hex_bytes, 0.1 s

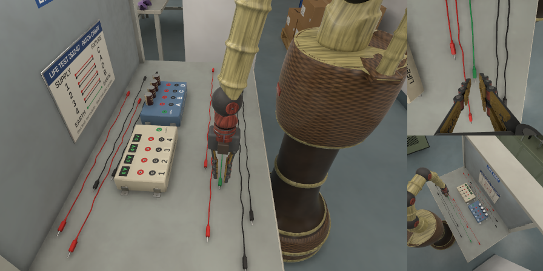R 61 667 535, -1 100 -8, 99 0 -11, 22. Base. Camera 730, 0 68 73, 100 0 0

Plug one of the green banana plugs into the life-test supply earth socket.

8427F0876800800800D5E800800800
